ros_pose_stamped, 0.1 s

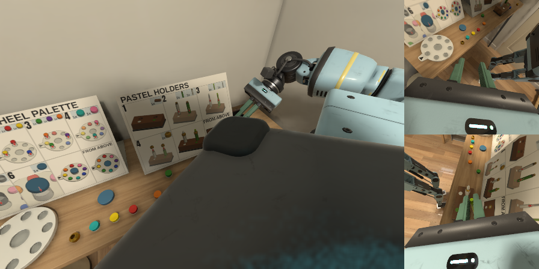R 254 -473 209, 33 69 -64, 94 -18 30, 10. L 412 296 249, 7 -77 -63, -99 -10 2, 34. Base. Head -54 46. Camera 120 -66 548, 41 -57 -72, -81 -58 0
right_pose: {position: {x: 0.2545, y: -0.4732, z: 0.2088}, orientation: {x: -0.657, y: -0.622, z: -0.398, w: 0.152}}
right_gripper: {position: 0.0097}
left_pose: {position: {x: 0.4121, y: 0.2963, z: 0.2486}, orientation: {x: 0.675, y: -0.602, z: 0.311, w: 0.293}}
left_gripper: {position: 0.0336}
base: {forward: 0.0000, left: 0.0000, turn_left: 0.000}
head: {pan: -0.950, tilt: 0.800}

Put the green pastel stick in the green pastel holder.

right_pose: {position: {x: 0.2541, y: -0.4640, z: 0.2082}, orientation: {x: -0.697, y: -0.563, z: -0.400, w: 0.192}}
right_gripper: {position: 0.0000}
left_pose: {position: {x: 0.4120, y: 0.2960, z: 0.2484}, orientation: {x: 0.675, y: -0.602, z: 0.311, w: 0.293}}
base: {forward: 0.0000, left: -0.0001, turn_left: 0.000}
